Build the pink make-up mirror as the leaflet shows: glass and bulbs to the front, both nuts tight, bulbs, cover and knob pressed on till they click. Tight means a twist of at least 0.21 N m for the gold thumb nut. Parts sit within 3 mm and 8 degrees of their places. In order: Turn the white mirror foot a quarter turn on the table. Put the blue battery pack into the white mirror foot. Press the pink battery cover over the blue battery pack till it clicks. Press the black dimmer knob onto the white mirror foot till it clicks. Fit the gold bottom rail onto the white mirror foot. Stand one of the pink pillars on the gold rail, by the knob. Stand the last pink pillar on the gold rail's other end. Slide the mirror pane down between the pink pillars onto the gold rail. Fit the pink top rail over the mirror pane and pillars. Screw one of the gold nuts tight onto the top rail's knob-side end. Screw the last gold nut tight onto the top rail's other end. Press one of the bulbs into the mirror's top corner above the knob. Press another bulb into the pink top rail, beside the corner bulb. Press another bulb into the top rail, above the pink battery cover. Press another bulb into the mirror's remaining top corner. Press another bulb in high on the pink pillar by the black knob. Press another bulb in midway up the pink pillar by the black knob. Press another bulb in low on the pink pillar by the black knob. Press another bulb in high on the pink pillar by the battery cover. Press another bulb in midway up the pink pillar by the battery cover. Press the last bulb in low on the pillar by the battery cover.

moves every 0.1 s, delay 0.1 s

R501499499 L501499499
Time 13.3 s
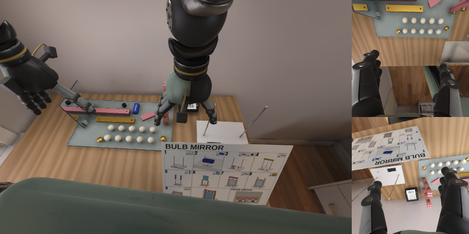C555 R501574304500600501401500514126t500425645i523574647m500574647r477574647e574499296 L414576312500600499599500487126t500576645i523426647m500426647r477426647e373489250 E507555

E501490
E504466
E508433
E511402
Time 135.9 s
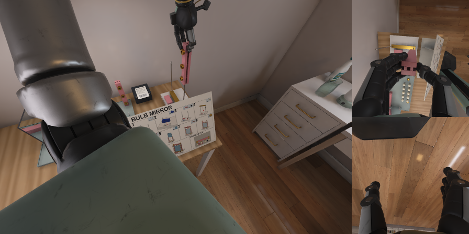C553 R559779170509599490573500568126t500421643i523577645m500578644r477578645e563631173 L507568392512598515538509408023t500519644i523485646m500478647r477486645e436489337 E549553

hold
hold
L500499498
L500506499
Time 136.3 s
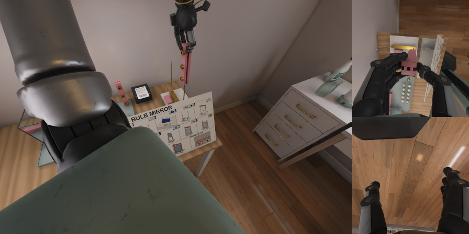C553 R559779170509599490573500568126t500421643i523577645m500578644r477578645e563631173 L507568392513598515538509408023t500519644i523485646m500478647r477487645e436489337 E549553

L499518499
L499531499
L499541499500499500500e497519517
L498546499
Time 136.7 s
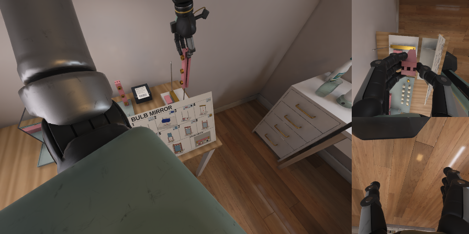C553 R559779170509599490573500568126t500421643i523577645m500578644r477578645e563631173 L507578392512598515538509408023t500519644i523485646m500478647r477487645e435494342 E549553

L499548499
L499548498
L499547498
L499547498
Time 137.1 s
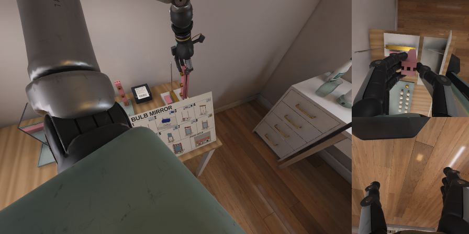C553 R559779170509599490573500568126t500421643i523577645m500578644r477578645e563631173 L507597392512598515539509408023t500519644i523485646m500478647r477487645e435501347 E549553

L499545498
L498538499
L498527499
L498517498
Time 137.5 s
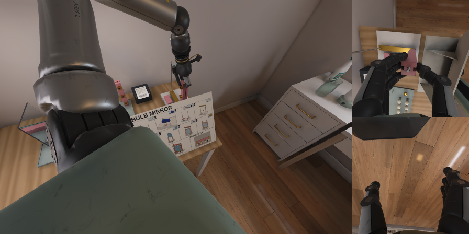C553 R559779170509599490573500568126t500421643i523577645m500578644r477578645e563631173 L506617392512598515539509408023t500519644i523485646m500478647r477487645e438509353 E549553

L499511498
L499507498
Le500505503
L498499499t500490496m500516494
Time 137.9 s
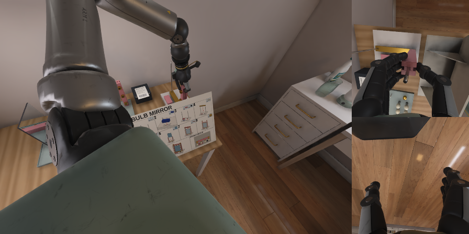C553 R559779170509599490573500568126t500421643i523577645m500578644r477578645e563631173 L506623392512598515539509408023t500519644i523485646m500479647r477487645e440511355 E549553

R500500500
Lm500518493
Lt500494498m500509497
L499499498t500499500m500500501r500500501
L500499498t500501500i500499500m500499500r500499500
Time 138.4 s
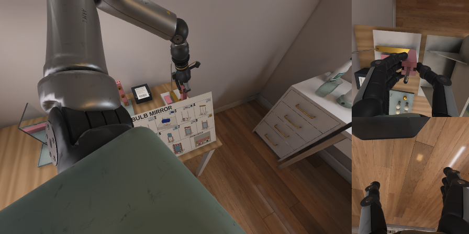C553 R559779170509599490573500568126t500421643i523577645m500578644r477578645e562632174 L506623392512598515539509408023t500519644i523485646m500478647r477487645e439512355 E549553

Lr500499500
Lt500501500i500498500m500500499r500498500
Lt500501500i500498500m500499500r500498500
Lt500505500i500493500m500496500r500494500
Lt500510500i500486500m500492499r500486501
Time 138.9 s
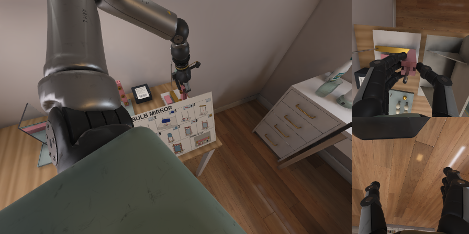C553 R559779170509599490573500568126t500421643i523577645m500578644r477578645e562632173 L506623392512598515539509408029t500522644i523482646m500475647r477484645e439512355 E549553

Li500484500m500491499r500486501
Lt500506500i500491500m500496499r500491501
L500497499t500502500i500499500m500501500r500498500
L498487498t500504500i500499500m500499500r500497500
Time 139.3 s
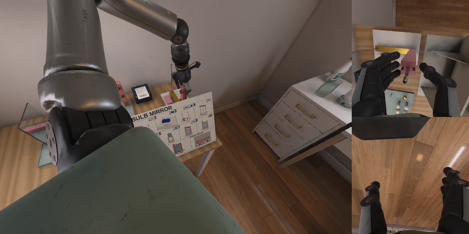C553 R559779170509599490573500568126t500421643i523577645m500578644r477578645e562632173 L506623392512598515539509408044t500530645i523469646m500468646r477471646e439512355 E549553

L496475495t500505500i500498500r500496500
L496462493i500497500
L493456492501499500500
L483466494504493497500e469497486
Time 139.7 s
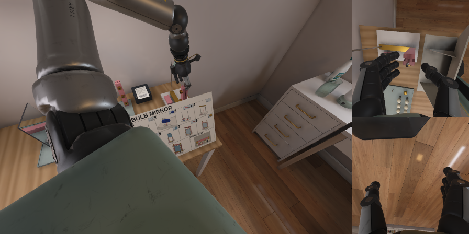C553 R559779170509599490573500568126t500421643i523577645m500578644r477578645e562632173 L505611390513598515539509408049t500534645i523468646m500467646r477468646e435508352 E549553

L473483495508487494500e453519489
L467492496510484493500
L467496497510484492500e456521483
L469500498509484492500e465506478
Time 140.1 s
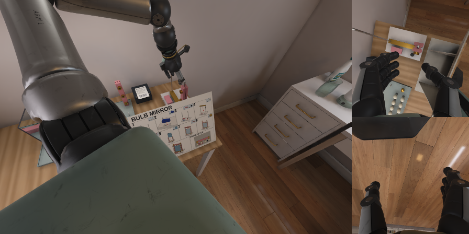C553 R559779170509599490573500568126t500421643i523577645m500578644r477578645e563632173 L494604389518594530556515419050t500535644i523467646m500467646r477468646e417513346 E549553

L470501498509484492500e475490473
L469501497509484492500e482478468
L460504497509481490500e487469461
L450507499510477488500e487471459
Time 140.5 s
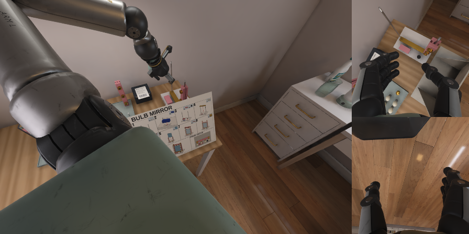C553 R559779170509599490573500568126t500421643i523577645m500578644r477578645e563632174 L480605389520586546576516438050t500535644i523467646m500467646r477468646e404511335 E549553

L442510500512475487500e482486462
L437514501512474487500
L437518503512474488500e483504478
L437521504511474490500e487509488
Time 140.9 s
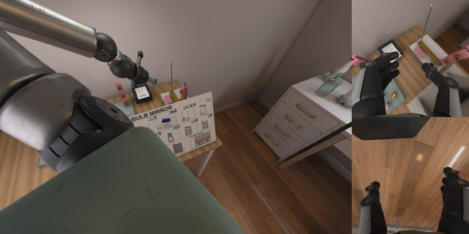C553 R559779171509599490573500568126t500421643i523577645m500578644r477578645e563632174 L456610391514573567596506473050t500535644i523467646m500467646r477468646e396504318 E549553

L439524505511474493500
L443526507511475495500
L445529509512476499500
L452530511511477503500
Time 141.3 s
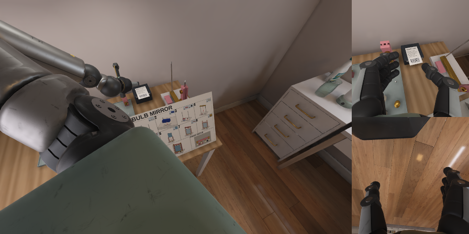C553 R559779171509599490573500568126t500421643i523577645m500578644r477578645e563632174 L429620395493560579599497511050t500535644i523467646m500467646r477468646e391511317 E549553

L463528512509480505500
L478521511507485507500
L490513506505491506500
L498504502
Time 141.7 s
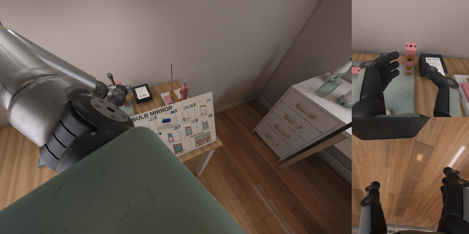C553 R559779170509599490573500568126t500421643i523577645m500578644r477578645e563632173 L415631400468548581593501536050t500535644i523467646m500467646r477468646e391525328 E549553

L500500499500499501500
hold
hold
hold
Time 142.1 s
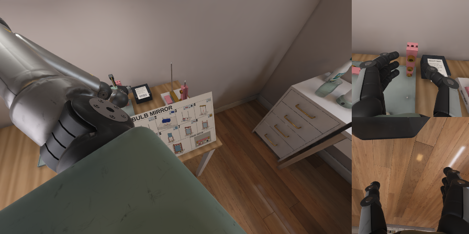C553 R559779171509599490573500568126t500421643i523577645m500578644r477578645e563632174 L414632401466547581592502538050t500535644i523467646m500467646r477468646e391528330 E549553

L498504508
L495510517499500501500e498513503
L493513520e499515505
L492512520
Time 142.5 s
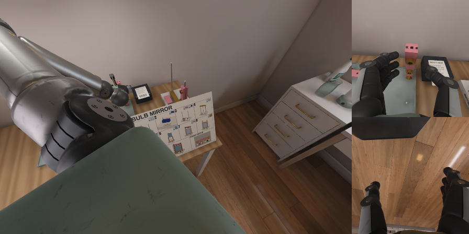C553 R559779171509599490573500568126t500421643i523577645m500578644r477578645e563632174 L413635406465548581592503538050t500535644i523467646m500467646r477468646e391531331 E549553

L492510517
L493507513
L497503506
L499500501
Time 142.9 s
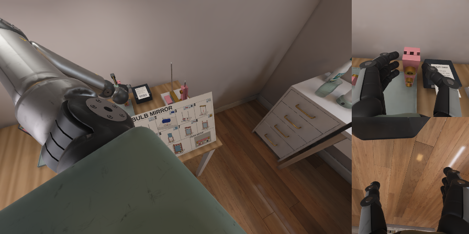C553 R559779170509599490573500568126t500421643i523577645m500578644r477578645e562632174 L410639413465548581592503538050t500535644i523467646m500467646r477468646e392536334 E549553

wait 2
Lt500499500i500501500m500501500r500501500
Lt500495500i500505500m500505500r500505500
Lt500492500i500508500m500508500r500508500
Lt500489500i500511500m500510500r500510500
Lt500489500i500511500m500511500r500511500
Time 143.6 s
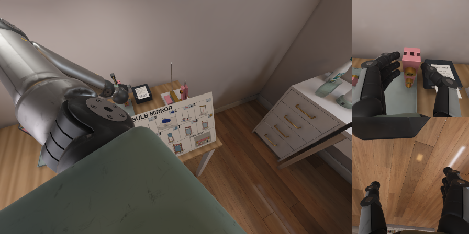C553 R559779170509599490573500568126t500421643i523577645m500578644r477578645e562632174 L410640413465548581592503538042t500531645i523471646m500471646r477472646e393536334 E549553

Lt500495500i500503500m500503500r500503500
Lt500493498i500504499m500504499r500504499
Lt500482493i500509497m500508497r500509497
Lt500473487i500515495m500514495r500515495
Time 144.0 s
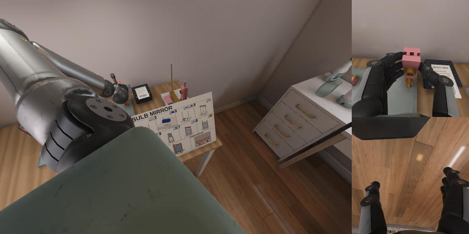C553 R559779171509599490573500568126t500421643i523577645m500578644r477578645e562632174 L410640413465548581592503538027t500524645i523478646m500479646r477479646e393536334 E549553

Lt500473487i500515495m500514495r500515495
L500497499i500516495m500516495r500517494
L500490498
L500482498
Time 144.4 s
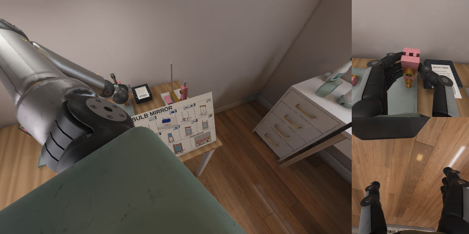C553 R559779170509599490573500568126t500421643i523577645m500578644r477578645e563632174 L410640413465548581592503538023t500521643i523480646m500480646r477479646e393536334 E549553

L501475498t500474488m500515495
L500472498
L500475499500500499500e491492483
L500482499
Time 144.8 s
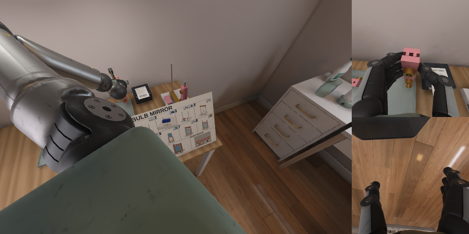C553 R560779170509599490573500568126t500421643i523577645m500578644r477578645e562632174 L410630413465548581592503538023t500521643i523480646m500480646r477479646e390531329 E549553

L500490499
hold
hold
hold
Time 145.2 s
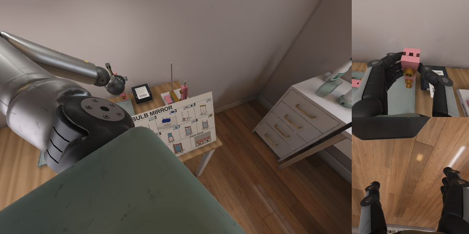C553 R560779171509599490573500568126t500421643i523577645m500578644r477578645e563631173 L410625413466548581592503538023t500521643i523480646m500480646r477479646e388529325 E549553

L507490504
L515481510500501500500
L523471517500504500500
L530464523500506500500
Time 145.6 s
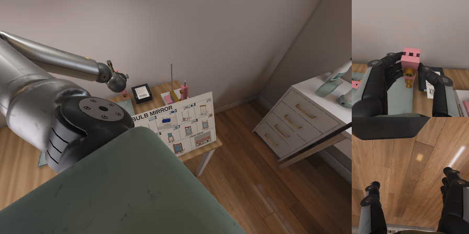C553 R560779170509599490573500568126t500421643i523577645m500578644r477578645e563632173 L414620417467548581593503537023t500521643i523480646m500480646r477479646e387531325 E549553

L534459526501509500500e498507500
L537459526500513500500e498505499
L538459526500517500500e499499498
L540460525501521500500e499496497
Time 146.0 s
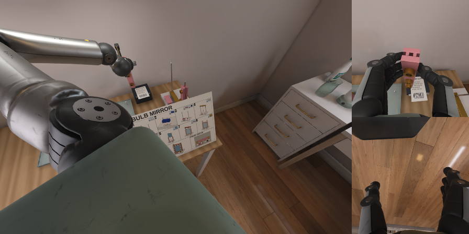C553 R559779170509599490573500568126t500421643i523577645m500578644r477578645e563632173 L428606427478548585597503524023t500521643i523480646m500480646r477480646e386533325 E549553

L542462522501527501500e498495494
L544462519501531501500e497496493
L545462516501535500500e498499496
L544464514501536500500t500475489i500516494
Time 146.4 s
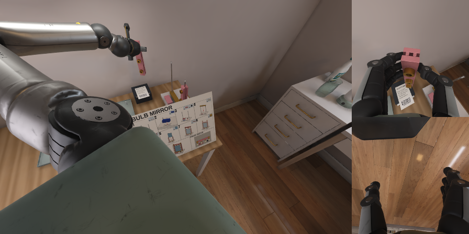C553 R559779170509599490573500568126t500421643i523577645m500578644r477578645e563632173 L447590437510548587599504486023t500521643i523480646m500480646r477480646e386531323 E549553

L538470509501532500500
L533475506501527500500
L529477505501524500500e509498513
L527479504501522500500e515485515
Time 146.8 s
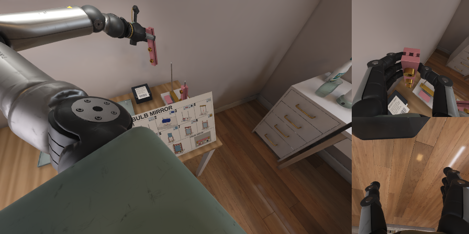C553 R559779170509599490573500568126t500421643i523577645m500578644r477578645e563632173 L465577442549548573582504443023t500521643i523480646m500480646r477480646e387532326 E549553

L525481502501521500500e519476515
L525481501500520500500e522476517
L522482501500518500500e521482517
L518485501501515500500e518489515
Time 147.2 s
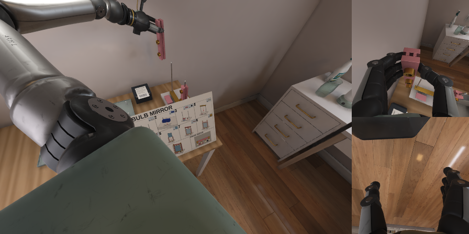C553 R560779170509599490573500568126t500421643i523577645m500578644r477578645e563631173 L477569443569548554560504420023t500521643i523480646m500480646r477480646e395523333 E549553

L512490500501510500500e513494511
L505495498e506498505
L501497497500501499500e501500501
hold
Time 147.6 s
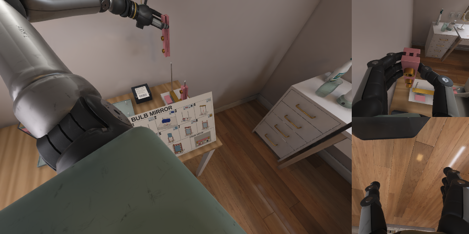C553 R559779170509599490573500568126t500421643i523577645m500578644r477578645e563631173 L482565443577548543547504412023t500521643i523480646m500480646r477480646e401520337 E549553

hold
L503500495
L508503488e501492497
L512504483e503486495
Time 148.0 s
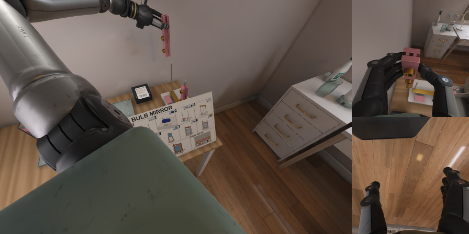C553 R559779170509599490573500568126t500421643i523577645m500578644r477578645e563632173 L483565443577547543547504412023t500521643i523480646m500480646r477480646e401520337 E549553

L514505481500501500500e504486495
L511505485e504490498
L505506492e504494500
L501505497e504497502
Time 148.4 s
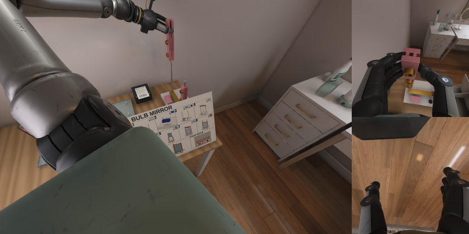C553 R559779170509599490573500568126t500421643i523577645m500578644r477578645e563631173 L488568436577547542546504411023t500521643i523480646m500480646r477480646e402514335 E549553

L500505498e503498502
L500502498e503498502
hold
hold
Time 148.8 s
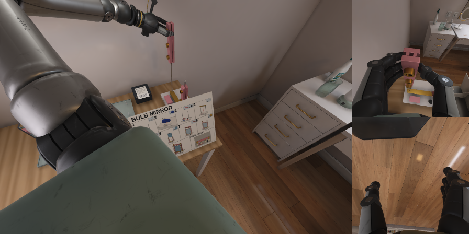C553 R559779170509599490573500568126t500421643i523577645m500578644r477578645e563631173 L488571436578547542546504411023t500521643i523480646m500480646r477480646e404513335 E549553

hold
hold
hold
L499508498
L499515498e502504505
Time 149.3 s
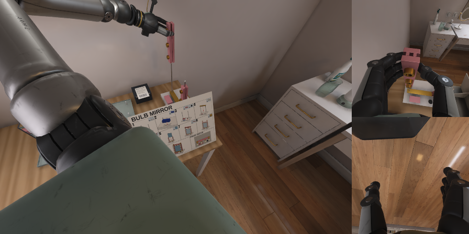C553 R559779170509599490573500568126t500421643i523577645m500578644r477578645e563631173 L488571436578547542546504411023t500521643i523480646m500480646r477480646e404513336 E549553

L500511498e503501504
hold
hold
hold
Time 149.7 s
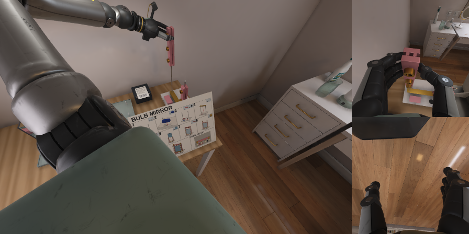C553 R559779170509599490573500568126t500421643i523577645m500578644r477578645e563632173 L488576435577547542546503411023t500521643i523480646m500480646r477480646e404514337 E549553

hold
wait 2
L499498498
hold
hold
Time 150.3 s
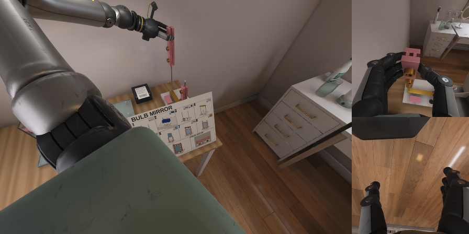C553 R559779170509599490573500568126t500421643i523577645m500578644r477578645e563632173 L488575435577547542546504411023t500521643i523480646m500480646r477480646e404514337 E549553

hold
L500511498
L500525498
L500538499e506513513
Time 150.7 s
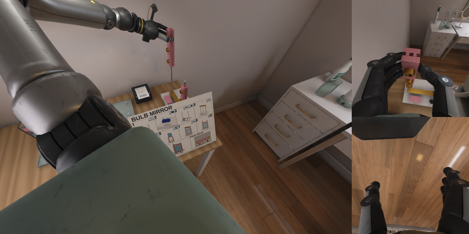C553 R559779171509599490573500568126t500421643i523577645m500578644r477578645e563632174 L488579435578547542546504411023t500521643i523480646m500480646r477480646e404514337 E549553

L499543499e507516515
L499547498t500476490i500516494r500517494
L500547498
L499547497
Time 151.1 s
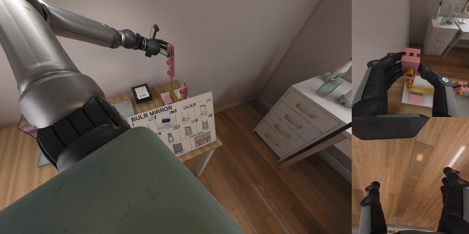C553 R559779170509599490573500568126t500421643i523577645m500578644r477578645e563631173 L488599435578547542546503411023t500521644i523480646m500480646r477480646e406522343 E549553

L499547497e508527516
L500544498e513523517
L500542497e513522515
L499533497e510520511
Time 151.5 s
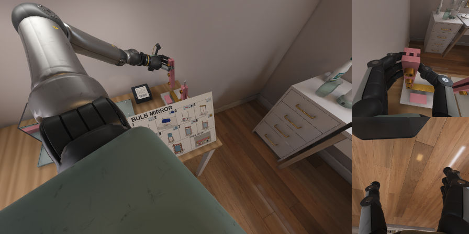C553 R559779170509599490573500568126t500421643i523577645m500578644r477578645e563632173 L488619435578547542546504411023t500521644i523480646m500480646r477480646e409534349 E549553

L499524497e509514508
L500515497e506510505
L500510497e503508503
L499505497e502505502
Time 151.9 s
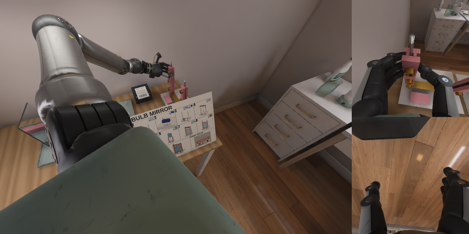C553 R559779170509599490573500568126t500421643i523577645m500578644r477578645e563631173 L488629435578547542546504411023t500521644i523480646m500480646r477480646e413541353 E549553

hold
hold
hold
Lt500484495i500510497m500509497r500510497
L499498498t500497500i500502500m500502500r500502500
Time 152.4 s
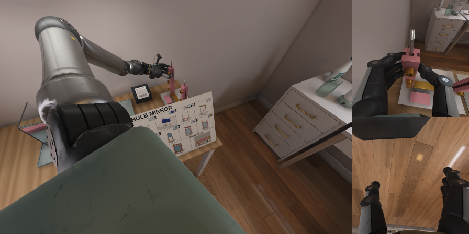C553 R559779170509599490573500568126t500421643i523577645m500578644r477578645e563631173 L488630435578547542546504411023t500521644i523480646m500480646r477480646e413542353 E549553

Lt500501500i500499500m500499500r500499500
hold
Lt500500499i500499499m500499499r500499499
Lt500500499
Lt500503500i500496500m500496500r500496500
Lt500507500i500494500m500494500r500494500
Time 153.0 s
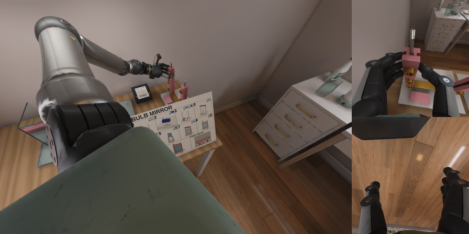C553 R559779170509599490573500568126t500421643i523577645m500578644r477578645e563631173 L488630435578547542546503411029t500524644i523478646m500478646r477478646e413542353 E549553

Lm500494501r500494501
Li500496501
L498496497t500500501i500500501m500500501r500500501
L489490492m500501500r500501500
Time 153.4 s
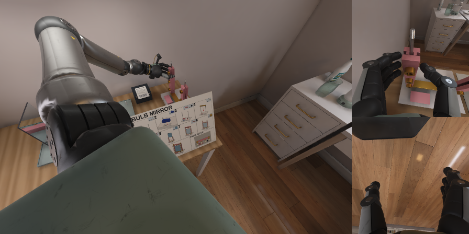C553 R559779170509599490573500568126t500421643i523577645m500578644r477578645e563631173 L488630435578547542546504411041t500530644i523472647m500472647r477472647e413542353 E549553

L480484487i500501500
L472479482t500499500
L464483482500500498500
L456497489498500496500
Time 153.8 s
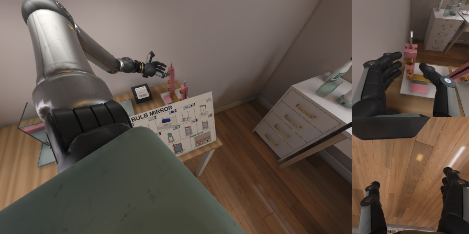C553 R559779170509599490573500568126t500421643i523577645m500578644r477578645e563631173 L477623430577547542546504411038t500529645i523473647m500473647r477473647e415531352 E549553

L449512495496499494500
L444521498493498494500
L443522498491497495500
L442519494490495497500
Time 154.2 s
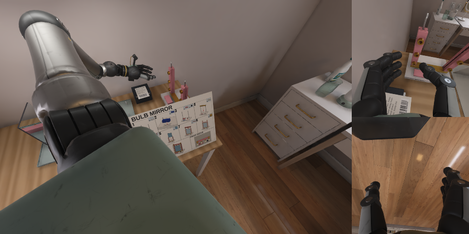C553 R559778170509599490573500568126t500421643i523577645m500578644r477578645e563631173 L455629429580545541549493413038t500529645i523473647m500473647r477473647e409538350 E549553

L443513489489493499500
L444507484487491503500
L445501479486489506500
L448494473485487508500
